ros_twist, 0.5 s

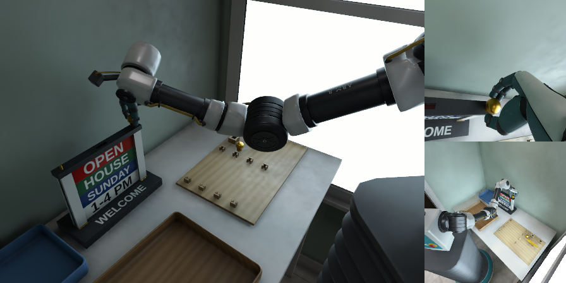R 572 -523 257, -1 0 -100, 41 -91 -1, 31, tips 15 23 124, 24 69 126, 6 69 125, -10 41 57, -22 41 52. Base. Camera 438 218 698, -11 -81 -58, -99 11 3

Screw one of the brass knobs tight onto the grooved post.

twist: {linear: {x: -0.002, y: -0.001, z: 0.002}, angular: {x: 0.01, y: -0.01, z: 1.96}}
gripper: {position: 0.033}
thumb: {thumb_x: 0.000, thumb_y: 0.000, thumb_z: 0.000}
index: {index_x: 0.000, index_y: 0.000, index_z: 0.000}
middle: {middle_x: 0.000, middle_y: 0.002, middle_z: 0.000}
ring: {ring_x: 0.000, ring_y: -0.001, ring_z: 0.012}
little: {little_x: 0.002, little_y: -0.007, little_z: 0.008}
cmd_vel: {linear: {x: 0.000, y: 0.000}, angular: {z: 0.000}}
